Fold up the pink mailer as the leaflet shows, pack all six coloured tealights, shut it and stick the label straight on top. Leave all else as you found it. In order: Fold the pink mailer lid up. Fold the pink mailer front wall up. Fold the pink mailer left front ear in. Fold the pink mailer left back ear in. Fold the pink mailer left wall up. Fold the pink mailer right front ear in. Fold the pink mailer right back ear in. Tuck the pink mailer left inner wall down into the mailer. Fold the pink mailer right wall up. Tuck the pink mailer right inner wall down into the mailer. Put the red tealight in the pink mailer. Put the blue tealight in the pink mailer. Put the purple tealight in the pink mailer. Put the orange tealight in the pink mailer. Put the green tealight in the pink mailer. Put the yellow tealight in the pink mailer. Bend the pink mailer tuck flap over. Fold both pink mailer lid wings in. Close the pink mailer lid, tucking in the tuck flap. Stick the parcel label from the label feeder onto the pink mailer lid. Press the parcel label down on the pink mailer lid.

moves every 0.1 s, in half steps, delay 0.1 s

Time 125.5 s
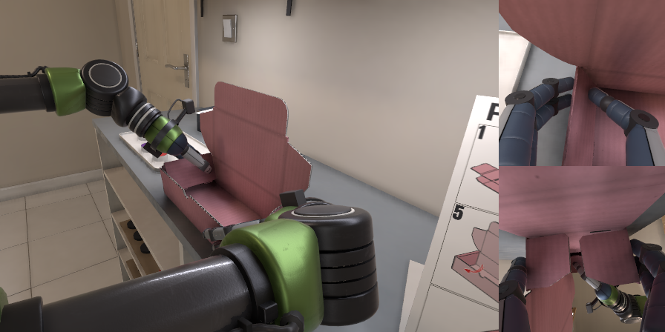C525 R510571341452553570418500443124t500424645i512561646m488569647e454519245 L484568390552571547564504423015t500516644i512484645m488484645e376519324

L498518509500506490500
hold
L498512506
hold
Ri500497500
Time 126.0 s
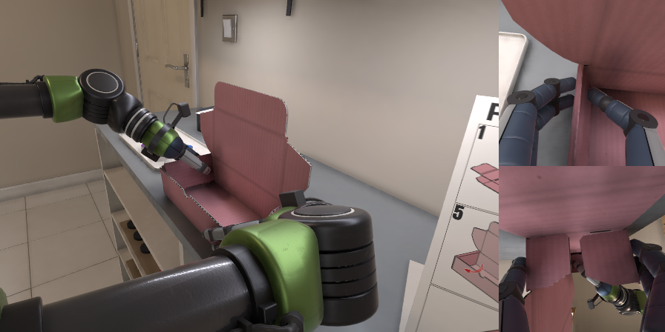C525 R510571341451553569418500443124t500424645i512561646m488569647e454519245 L484570390558568545561500421011t500514643i512486645m488486644e376519324

hold
hold
Rt500501500
L499508504500500500500i500505498m500505499
L502512507502500497500t500492498i500506498m500506499
